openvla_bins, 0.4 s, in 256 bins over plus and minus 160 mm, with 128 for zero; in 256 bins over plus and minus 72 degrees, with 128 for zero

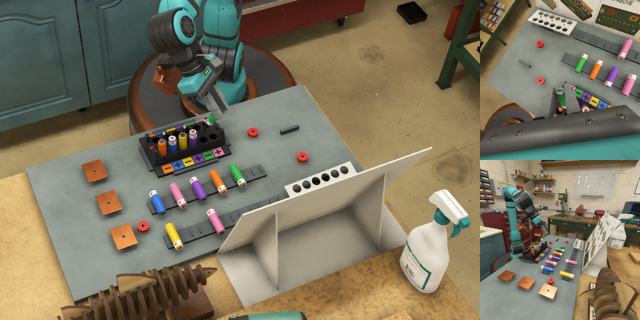R -45 -116 1738, 46 73 51, -42 69 -59, 18. Base. Camera 1411, 5 -64 -77

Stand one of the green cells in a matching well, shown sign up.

124 137 127 128 124 125 37 128 128 128
